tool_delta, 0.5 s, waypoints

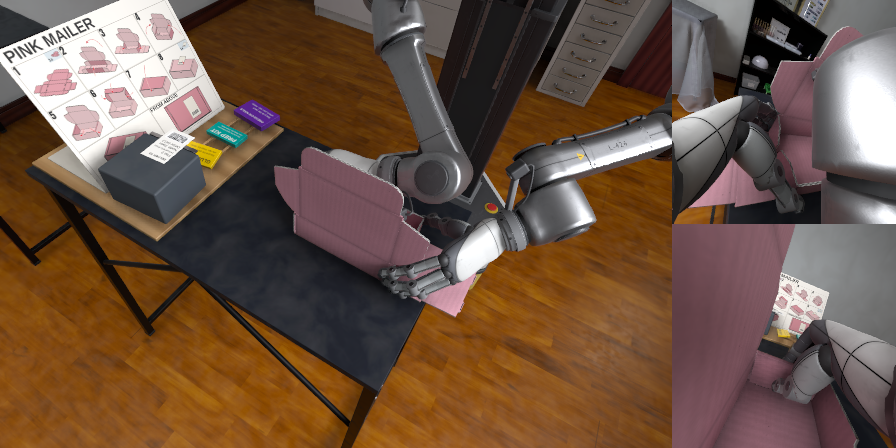R -10 535 479, -51 86 1, -71 -42 56, 5, tips 15 31 134, 19 52 134, 8 53 134, -12 48 60. L 148 530 393, -73 51 45, 49 -6 87, 104, tips 8 17 129, 24 -119 131, 6 -120 131, -11 -120 127. Base. Camera 1308, 5 78 63, 100 -7 0

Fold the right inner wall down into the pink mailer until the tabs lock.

R501501501501503501495t503529490i502489495m497490494r501499500 L500499500500500501500t500500500i500501501m500500500r500500500 B500500500
